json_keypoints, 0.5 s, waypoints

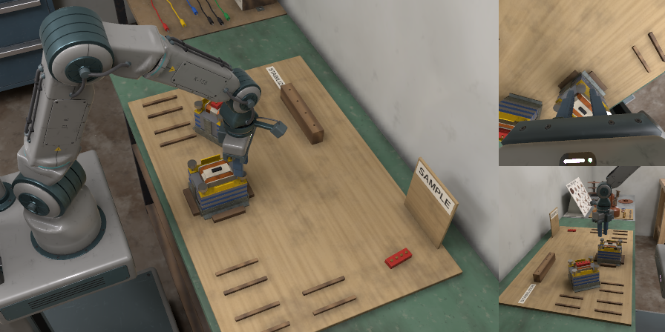R 459 -41 143, 0 0 -100, -61 -79 0, 29. Base. Camera 143 -849 1138, 25 61 -76, 92 -39 -1
{"arm": {"points": [458.1, -41.3, 262.9, 473.5, -21.6, 142.9, 443.5, -60.7, 142.8]}, "base": [0.0, 0.0, 0.000]}

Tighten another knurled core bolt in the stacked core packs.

{"arm": {"points": [460.2, -42.2, 262.8, 473.3, -21.0, 142.8, 447.5, -62.9, 142.7]}, "base": [0.0, 0.0, -0.001]}
